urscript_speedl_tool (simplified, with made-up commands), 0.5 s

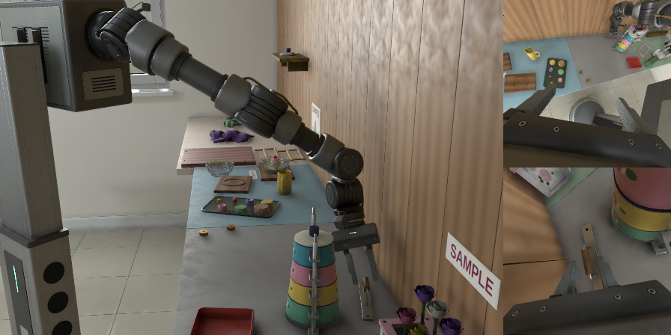R 258 603 1101, 18 85 -50, -95 28 13, 36. L -325 127 1655, 53 78 -33, -43 -8 -90, 110. Base. Camera 659, 0 28 96, 100 2 0

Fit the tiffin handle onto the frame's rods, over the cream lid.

right: speedl(in_tool([-0.001, 0.000, 0.030, 0.00, 0.00, 0.00]), a=5)
right: rq_move(171)
left: speedl(in_tool([0.000, 0.000, 0.000, 0.00, 0.00, 0.00]), a=5)
left: rq_move(0)
set_base([0.000, 0.000, 0.000])
